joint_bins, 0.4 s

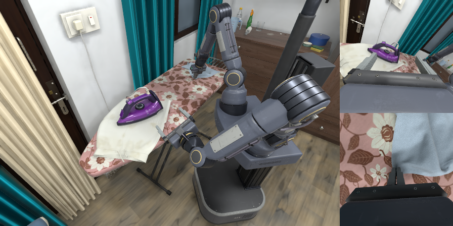R joints 36 18 -40 121 26 8 -19, 181 -573 866, 8 -31 -95, -97 -23 0, 2. L joints 14 26 -1 115 81 68 60, 475 101 1089, 36 -93 -7, -84 -36 41, 110. Torso joints 524. Camera 551 637 1615, -10 -73 -67, -99 14 0

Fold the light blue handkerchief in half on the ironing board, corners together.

134 127 132 128 128 128 125 12 128 128 128 128 128 128 128 255 128
